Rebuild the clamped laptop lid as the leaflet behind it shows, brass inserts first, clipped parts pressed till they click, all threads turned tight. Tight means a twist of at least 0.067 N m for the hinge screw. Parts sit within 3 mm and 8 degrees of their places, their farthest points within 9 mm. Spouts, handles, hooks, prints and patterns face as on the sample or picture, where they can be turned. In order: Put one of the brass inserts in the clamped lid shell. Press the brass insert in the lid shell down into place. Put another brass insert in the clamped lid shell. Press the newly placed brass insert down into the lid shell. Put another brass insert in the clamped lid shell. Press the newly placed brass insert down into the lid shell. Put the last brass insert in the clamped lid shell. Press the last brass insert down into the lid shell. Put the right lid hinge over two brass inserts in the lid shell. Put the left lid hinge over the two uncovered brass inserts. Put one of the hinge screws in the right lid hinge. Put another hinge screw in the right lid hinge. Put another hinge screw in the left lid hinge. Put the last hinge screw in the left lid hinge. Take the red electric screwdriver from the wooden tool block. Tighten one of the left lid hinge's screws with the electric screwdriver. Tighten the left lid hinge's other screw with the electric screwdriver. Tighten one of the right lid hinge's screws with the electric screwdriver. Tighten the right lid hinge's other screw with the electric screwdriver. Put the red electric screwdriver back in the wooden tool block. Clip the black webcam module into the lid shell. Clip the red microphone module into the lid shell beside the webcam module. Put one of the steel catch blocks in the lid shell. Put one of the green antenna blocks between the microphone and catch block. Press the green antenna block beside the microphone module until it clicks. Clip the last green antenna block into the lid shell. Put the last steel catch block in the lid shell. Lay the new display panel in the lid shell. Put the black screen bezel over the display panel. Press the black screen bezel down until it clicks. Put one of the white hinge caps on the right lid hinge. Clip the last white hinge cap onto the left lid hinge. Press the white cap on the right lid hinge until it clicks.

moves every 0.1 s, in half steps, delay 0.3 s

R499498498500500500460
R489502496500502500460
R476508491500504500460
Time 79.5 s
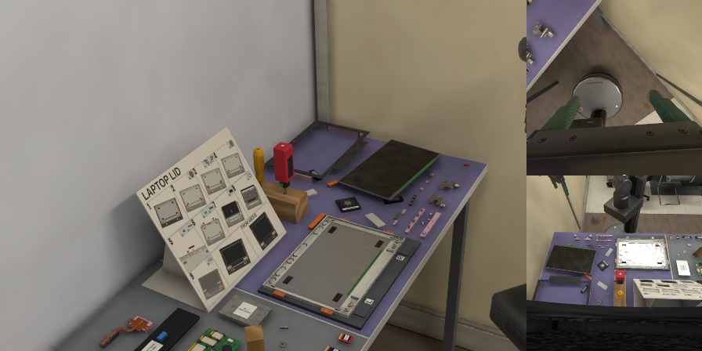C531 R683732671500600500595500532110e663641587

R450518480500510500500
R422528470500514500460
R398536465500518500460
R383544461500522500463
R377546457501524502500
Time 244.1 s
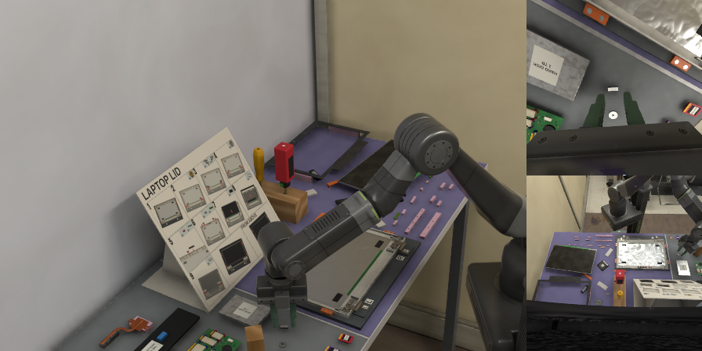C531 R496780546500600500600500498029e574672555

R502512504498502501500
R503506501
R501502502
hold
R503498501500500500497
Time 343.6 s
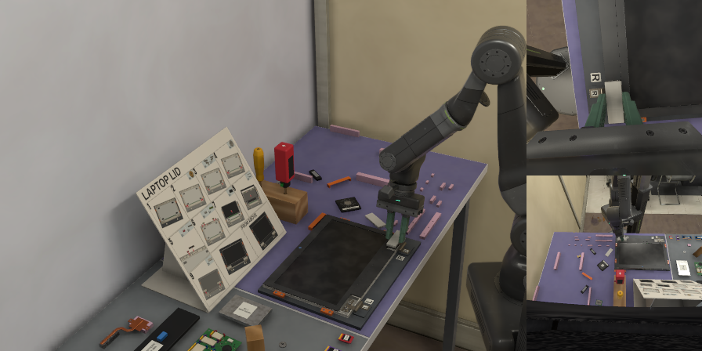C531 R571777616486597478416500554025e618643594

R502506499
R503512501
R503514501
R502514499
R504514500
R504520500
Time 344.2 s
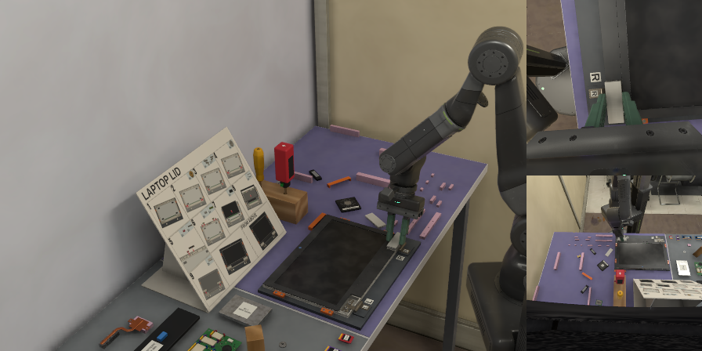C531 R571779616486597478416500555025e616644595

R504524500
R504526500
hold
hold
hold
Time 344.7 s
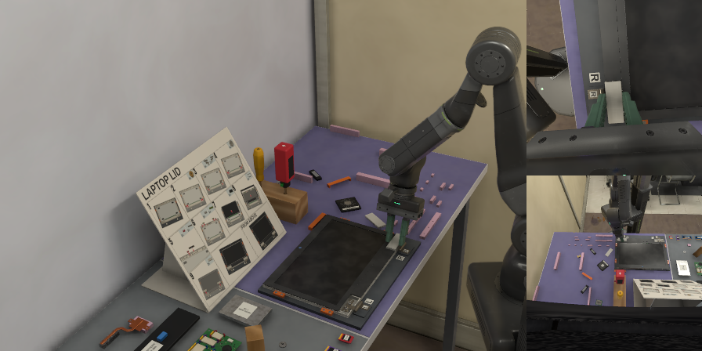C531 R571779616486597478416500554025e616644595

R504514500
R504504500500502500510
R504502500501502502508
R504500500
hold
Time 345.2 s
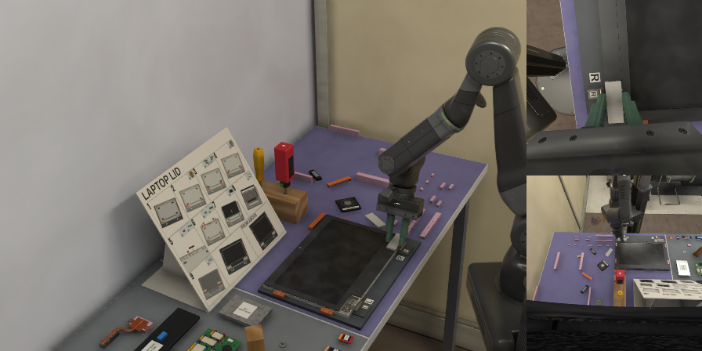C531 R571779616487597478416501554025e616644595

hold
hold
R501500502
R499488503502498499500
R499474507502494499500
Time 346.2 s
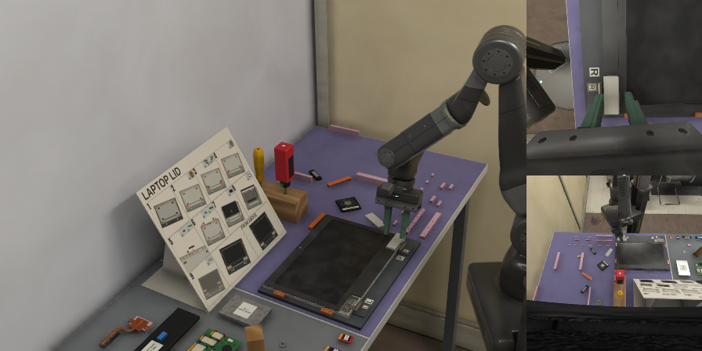C531 R570774621489597480409498542033e619643594

R485500572517438499500
R484500570517438499500
R485500567517440499500
R487510560515448500500
R489522546511460500500
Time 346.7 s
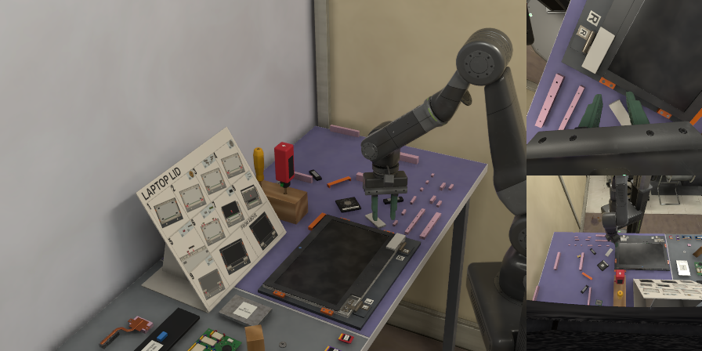C531 R566773639499600492401497486037e611646601

R494530527506478499500
R500530511503492501500
R503518501
R502506499
hold
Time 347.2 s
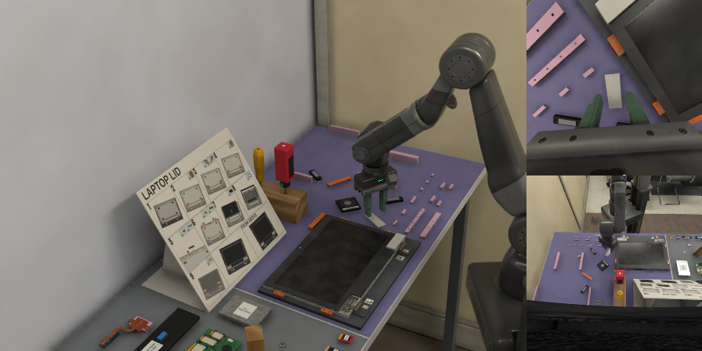C531 R563779650500600500410500456037e605651606

hold
R502504499
R502510499
R502514499
R502512499
R502512499
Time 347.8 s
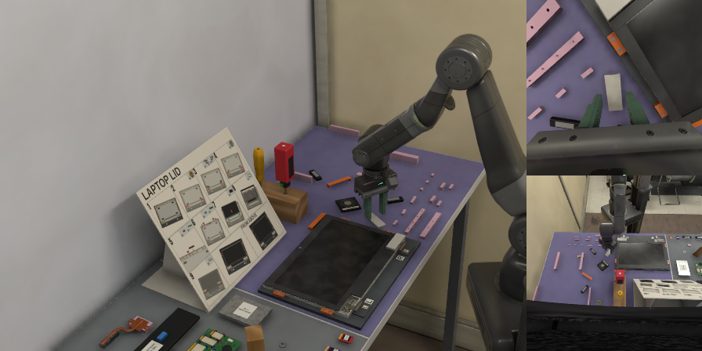C531 R563781650500600500410500456037e603651607

R502512499
hold
R502502499
R502500499500500500494
hold
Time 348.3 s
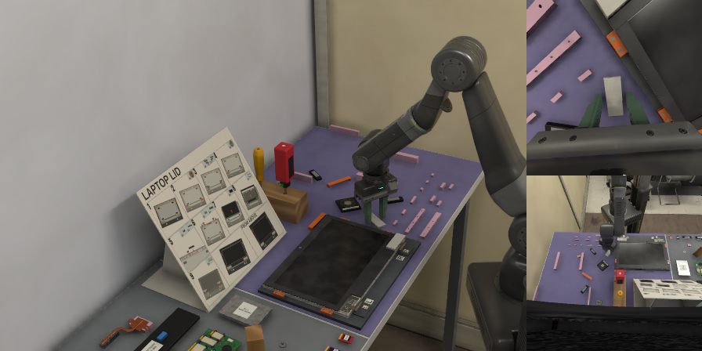C531 R563785650500600500410500457037e601653608

R502498499
R502498499500500500494
hold
R502498499501500502494
hold
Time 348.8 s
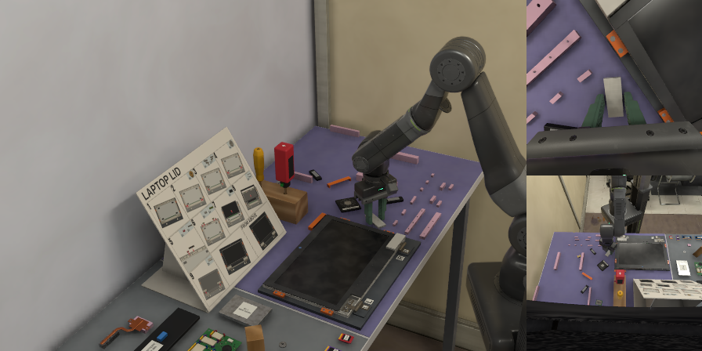C531 R563785650500600499410500457025e601653608

hold
hold
hold
R502486499
R502470499
R500454496
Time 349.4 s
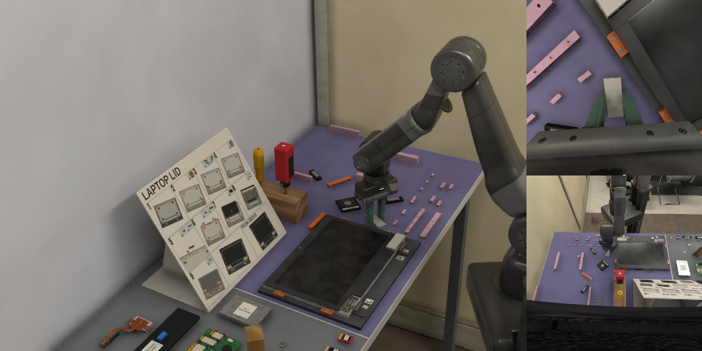C531 R563785650500600500410500457025e602653608

R498446490500502500500
R493458473499508498500
R488478451499516498500
R478492423500526500500
R470498400501534502500
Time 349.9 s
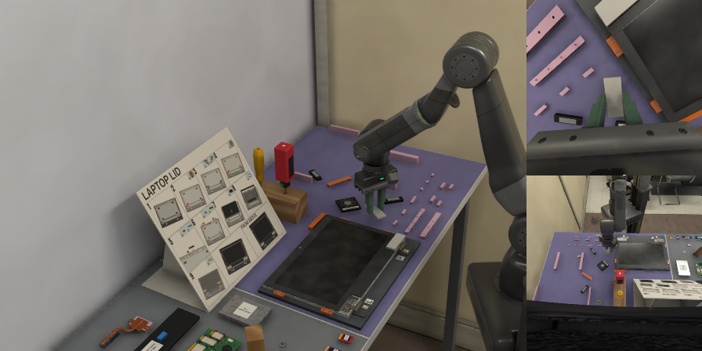C531 R562774647500600500409500459025e608648603

R466498384500538500500
R465498378500538500500
R464500376498540501500
R464500376498542501500
R462500377498542501500
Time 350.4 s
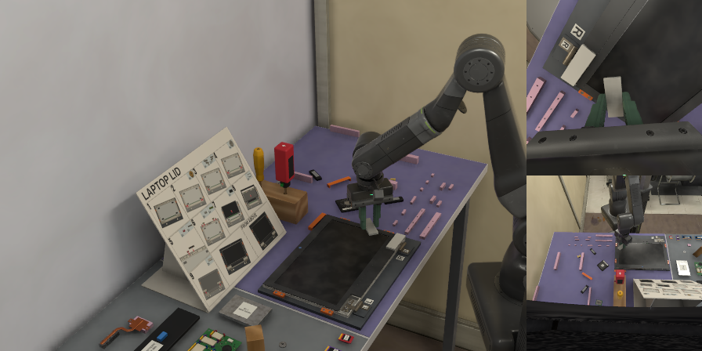C531 R554773620501600501401501488025e608646590

R462498377498540501500
R462498377498540501500
R462500377498540501500
R465500382498540501500
R470500393498536501500
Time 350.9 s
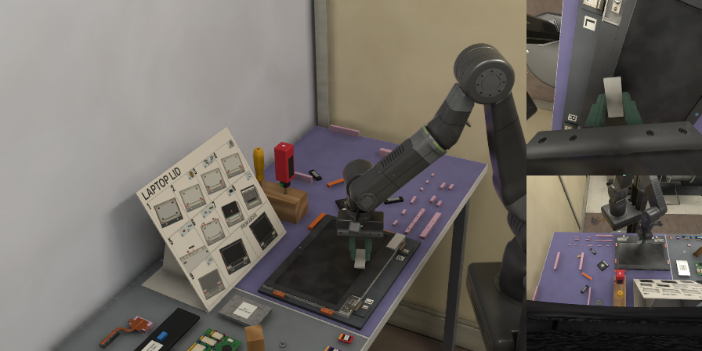C531 R543773584500600501405500530025e606647576

R475504417498528501500
R482508442498518501500
R490516472498510501500
R498520490
R502514499500502500500
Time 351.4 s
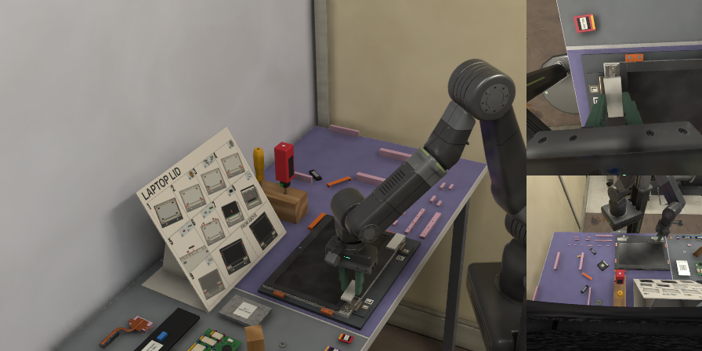C531 R536774562500600500415500553025e601650565

hold
R501500502
hold
hold
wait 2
R502498504
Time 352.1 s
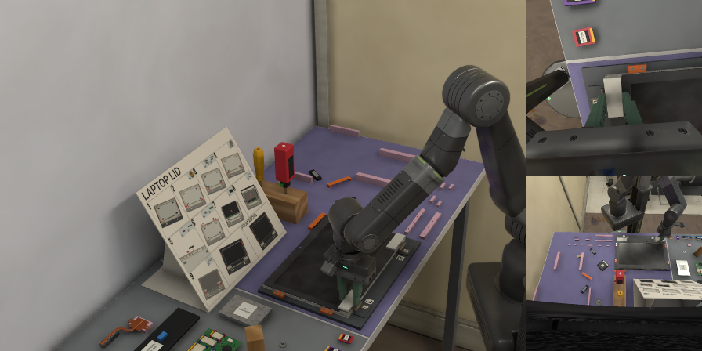C531 R535777560500600500416500554025e599651564

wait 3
R503504501
R503508503
R503512503
R502514504
R501514502
R503514503
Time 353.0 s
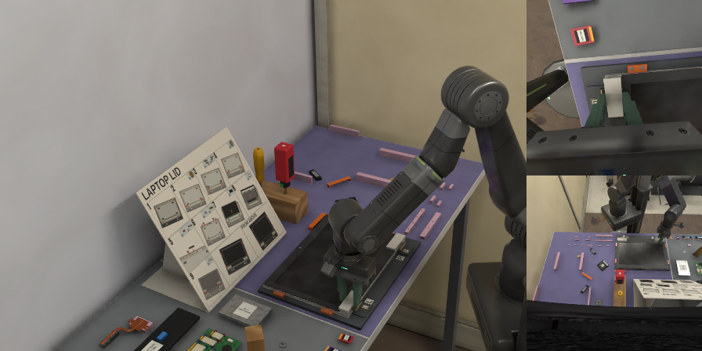C531 R535779560500600500416500554025e598652563

R503522501
R503528503
hold
R503526503
hold
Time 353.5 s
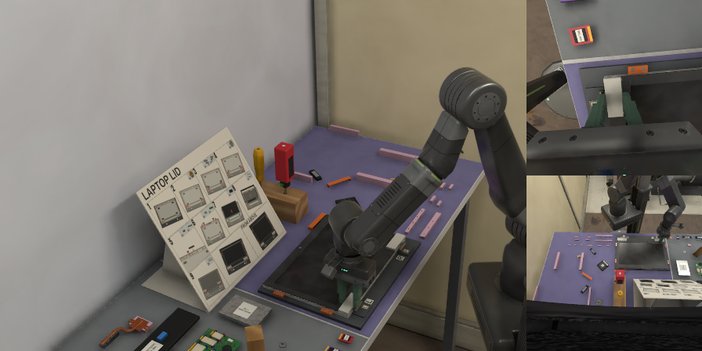C531 R535780560500600500416500554025e596652563

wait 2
R503520503500502500490
R503514503
R503508503
R503504503500502500510
R503502503500502500509
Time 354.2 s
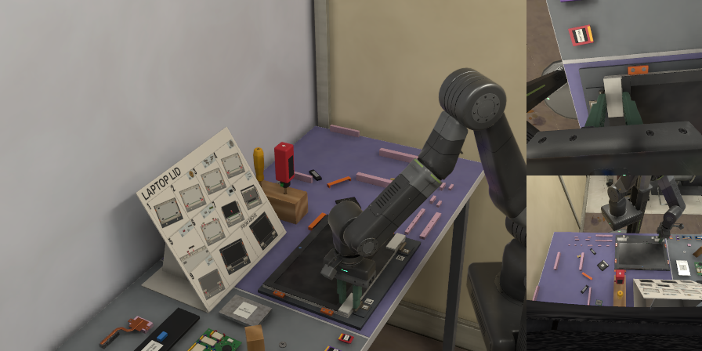C531 R535780560500600500416500554025e597652563

hold
hold
hold
R503496501
R503488501
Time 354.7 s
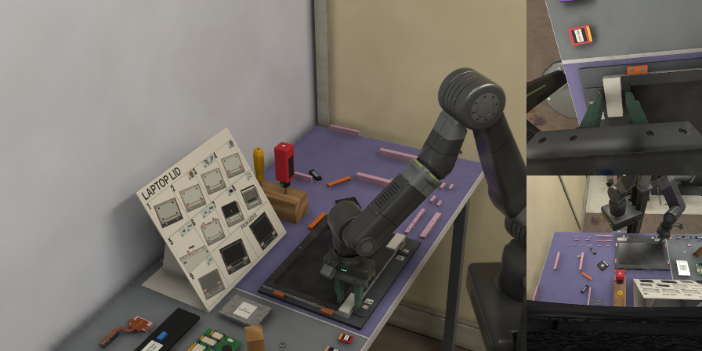C531 R535780561500600500416501555034e597652563

R501480502
R503478503501500502466
R510482513
R517488525
R530492550
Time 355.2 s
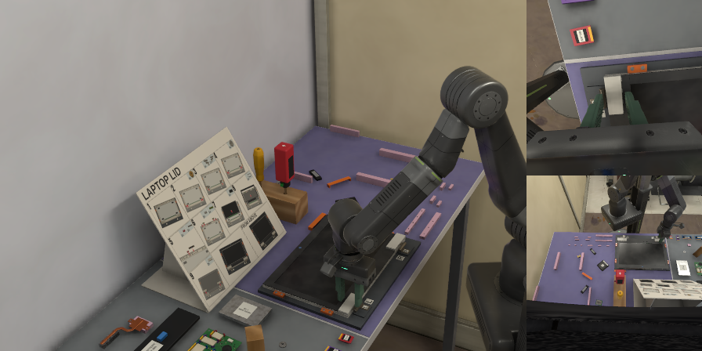C531 R535777561500600500416500555024e599651564

R547492574
R562494593
R568498603
R571500609
R571500609
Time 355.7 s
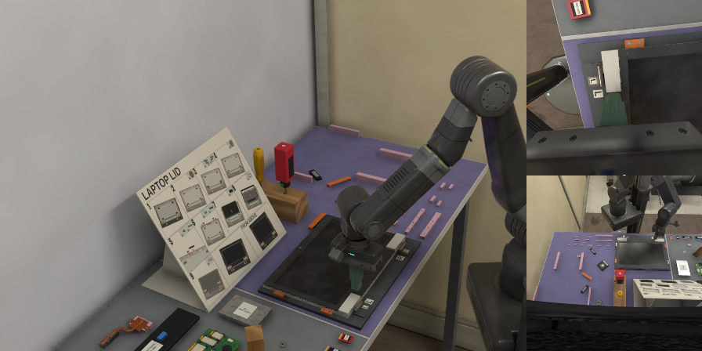C531 R543774573500600500416500555000e607646571

R571500609
R569500605
R563504595
R552510580
R534514555
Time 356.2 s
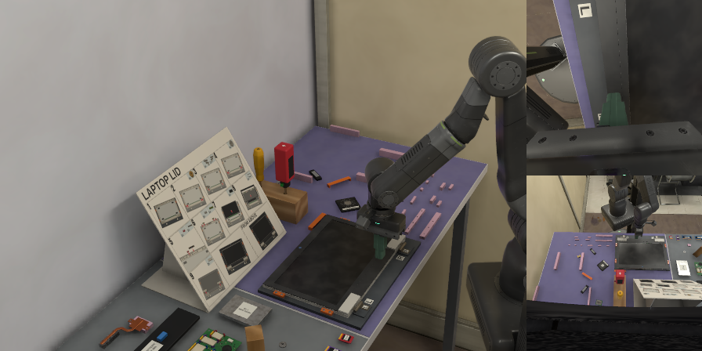C531 R564774604499600499416500555000e617643583

R520512533
R511508515
hold
hold
hold
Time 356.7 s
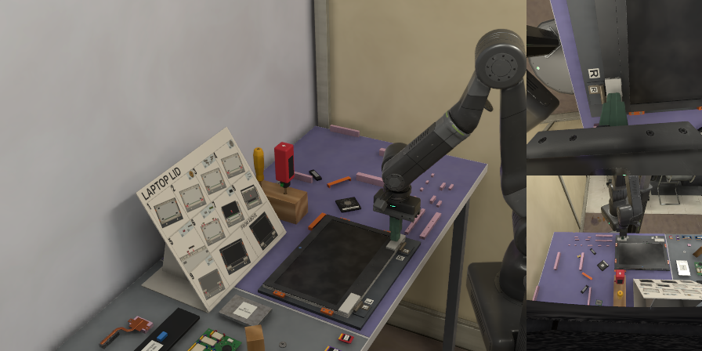C531 R572777617500600500416500555000e617643588

hold
hold
R502500499
hold
R502500499
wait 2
R502502499
R502506499
R503512501
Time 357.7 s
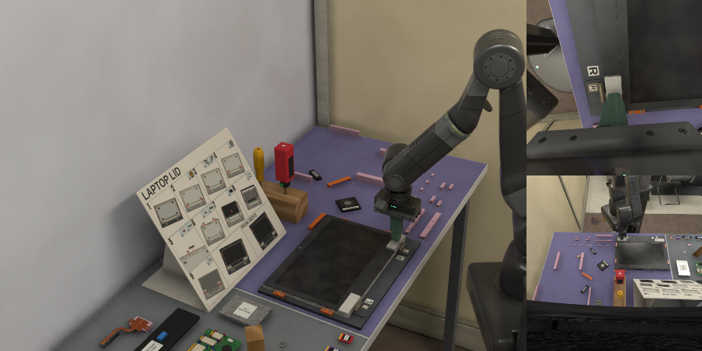C531 R572777617500600500416500555000e617643588

R503516501
R501520502
R501526502
R501526502
R501526502
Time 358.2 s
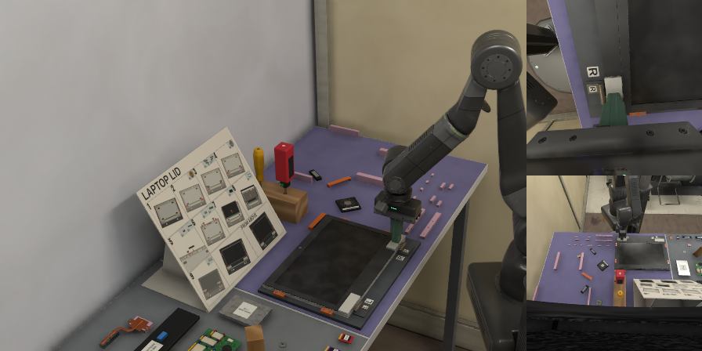C531 R572779617500600500416499555000e615643589

R501526502499500498500
hold
hold
R501516502
R501504502
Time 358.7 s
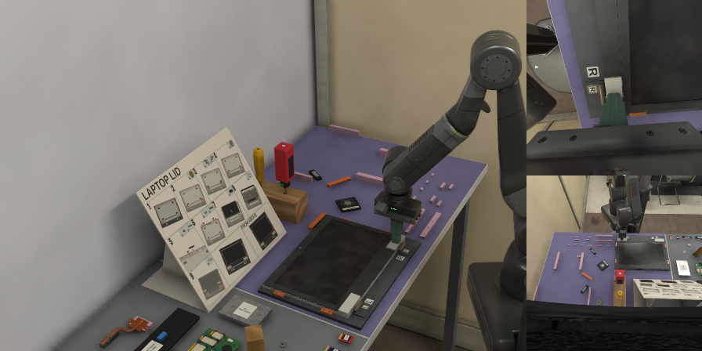C531 R572779617500600500416500555000e614644589

R501494502
R501482502
R502470499
R504460498
R513436499
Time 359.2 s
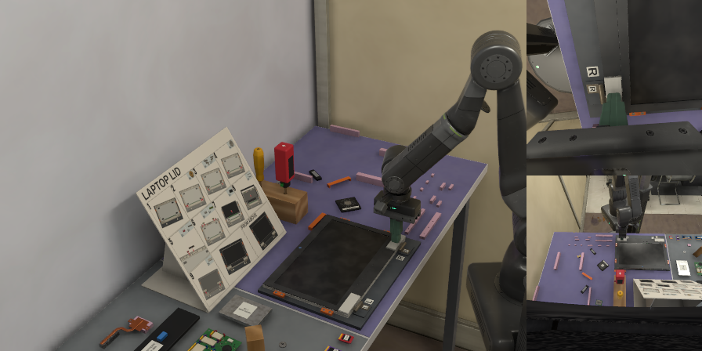C531 R572777617500600500416500555000e617643588

R523412497500500500540
R533400495500500500540
R537406495500500500540
R530430498500500500540
R519458498500500500540
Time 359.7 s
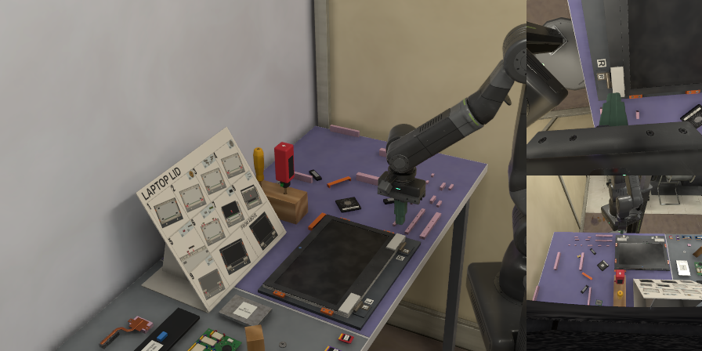C531 R577756616500600500416500555000e637638583

R508482499499500498538
hold
hold
hold
hold
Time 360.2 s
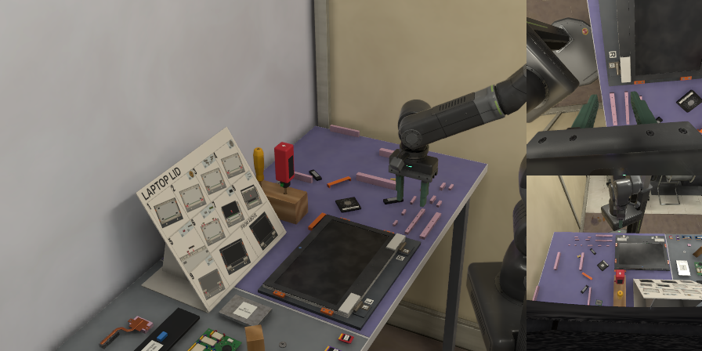C531 R581748616500600500416500555050e648638580

hold
hold
hold
hold
hold
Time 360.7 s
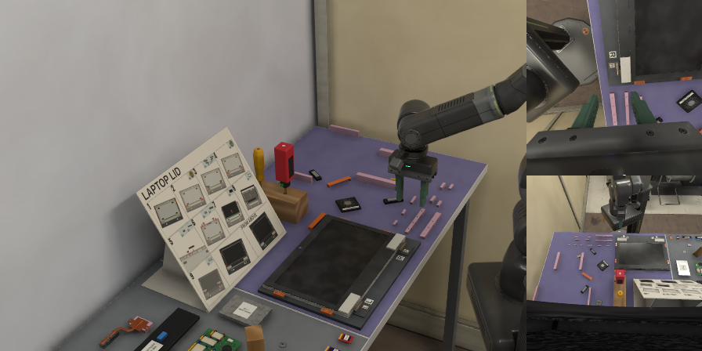C531 R580748616500600500416500555050e648638580

hold
hold
hold
hold
hold
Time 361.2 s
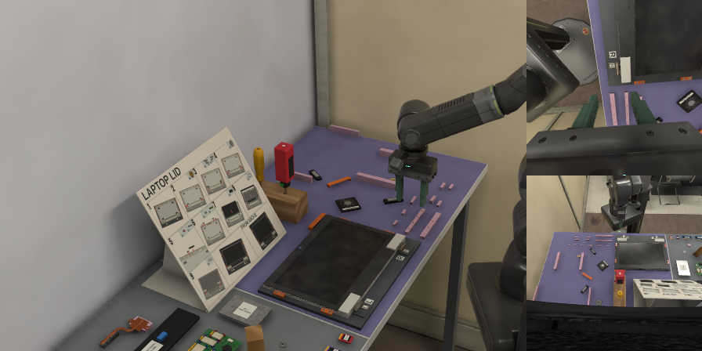C531 R580748616500600500416500555050e648638580

done
